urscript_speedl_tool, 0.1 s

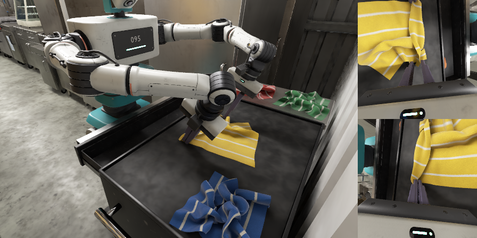R 29 401 522, -26 87 42, 70 47 -54, 2. L 176 391 680, -37 92 9, -74 -35 57, 25. Base. Camera 1382, 0 53 85, 100 0 0

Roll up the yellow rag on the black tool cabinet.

speedl(in_tool([0.000, 0.000, 0.000, 0.00, 0.00, 0.00]), a=5) # right
rq_move(255) # right
speedl(in_tool([0.004, -0.032, -0.050, 0.33, -0.09, -0.08]), a=5) # left
rq_move(206) # left
set_base([0.000, 0.000, 0.00])
